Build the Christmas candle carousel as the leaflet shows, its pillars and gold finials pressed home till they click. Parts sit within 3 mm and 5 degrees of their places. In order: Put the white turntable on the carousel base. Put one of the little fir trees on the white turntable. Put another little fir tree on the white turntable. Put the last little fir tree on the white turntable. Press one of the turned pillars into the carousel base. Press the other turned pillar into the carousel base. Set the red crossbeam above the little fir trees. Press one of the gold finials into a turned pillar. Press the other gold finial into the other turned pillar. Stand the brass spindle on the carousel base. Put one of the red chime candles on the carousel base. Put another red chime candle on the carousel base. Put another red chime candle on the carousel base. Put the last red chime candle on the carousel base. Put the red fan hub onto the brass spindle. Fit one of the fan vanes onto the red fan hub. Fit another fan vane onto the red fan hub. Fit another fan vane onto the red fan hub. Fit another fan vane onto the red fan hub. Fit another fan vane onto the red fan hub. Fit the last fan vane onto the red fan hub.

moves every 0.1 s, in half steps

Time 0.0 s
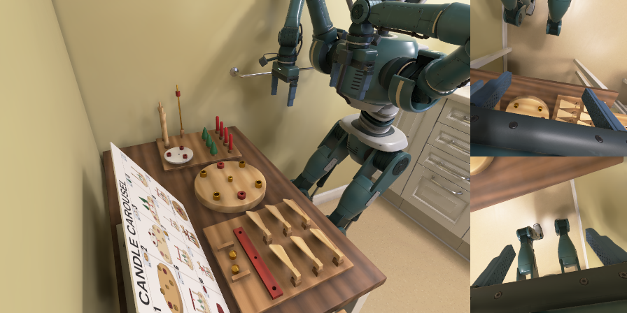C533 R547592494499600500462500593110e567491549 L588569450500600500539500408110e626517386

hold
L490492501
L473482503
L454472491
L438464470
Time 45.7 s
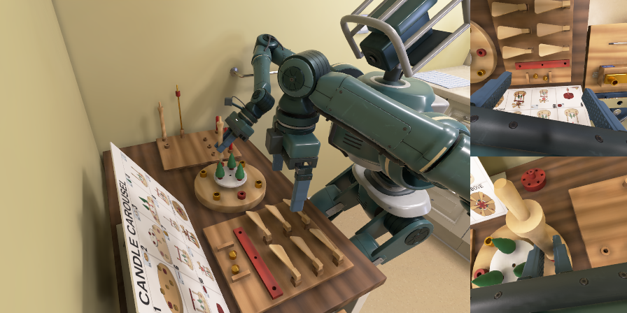C533 R489617444433570475464499593015e532553527 L530582351501600499516499401110e588550311

R497508500
R497510500
R500508500
R500508500
R500506500
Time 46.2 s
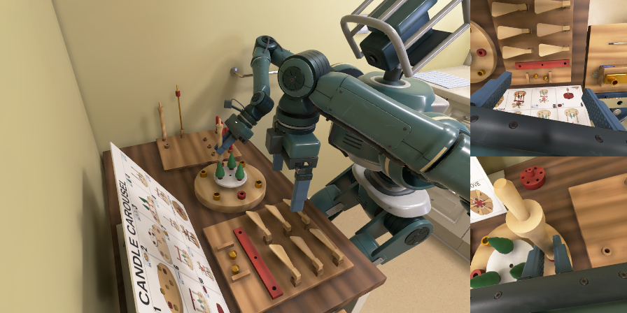C533 R489620444433570475464499593015e532555527 L530582351501600499516499401110e588550311

R500506500
R500506500
R500508500
R500508500
R500508500
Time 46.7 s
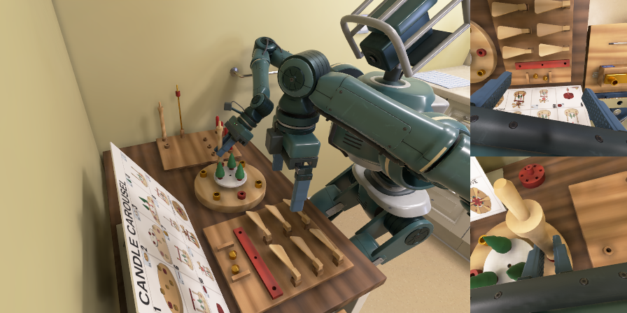C533 R489621444433570475464499593015e531556527 L530582351501600499516499401110e588550311

R500508500
hold
R500502500
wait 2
R500502500
R500506500
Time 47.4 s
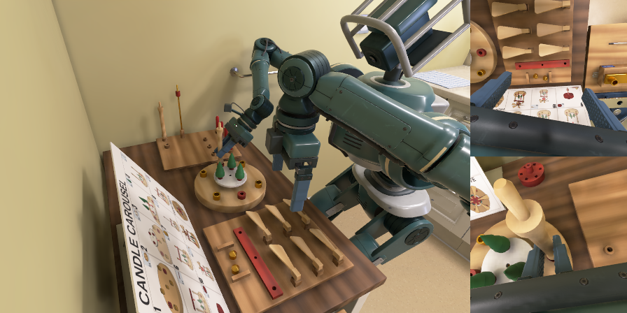C533 R489623444433570475464499593015e531557527 L530582351501600499516499401110e588550311

R500508500
R500510500
R499514501500500500500
R499516501
hold
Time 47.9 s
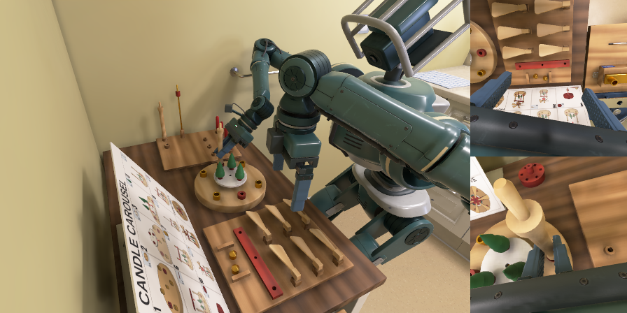C533 R489623444432569475464498593015e530558527 L530582351500600499516499401110e588550311

hold
R499514501
R499510501
R499506501
R499504501
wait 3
R500508500
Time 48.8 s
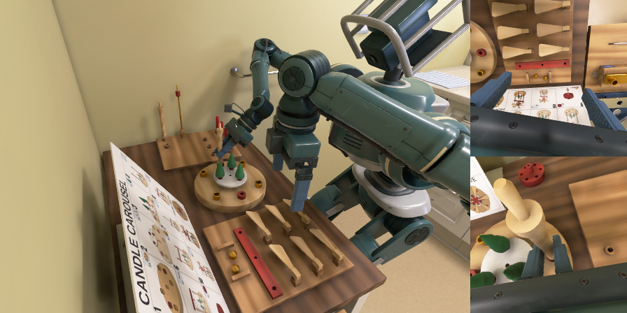C533 R489623444433569475464499593015e530557527 L530582351501600499516499401110e588550311

R500512500
R500518500
R499522501
R499526501
hold
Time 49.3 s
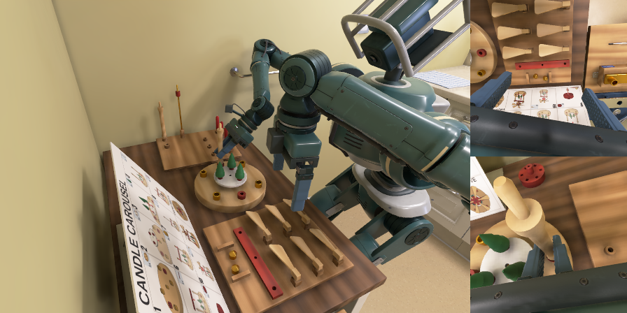C533 R489623444432568475464498593015e530558527 L530582351500600499516499401110e588550311

hold
R499520501
R499514501
R499510501
R499506501
hold
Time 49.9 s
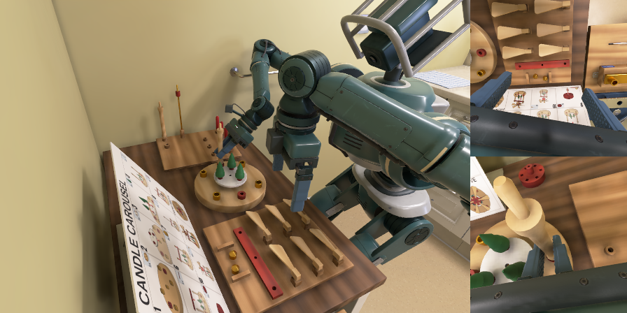C533 R489623444432569474464498593015e530558527 L530582351501600499516499401110e588550311

hold
R500500500500500500500
hold
hold
hold
R499502501500500500511
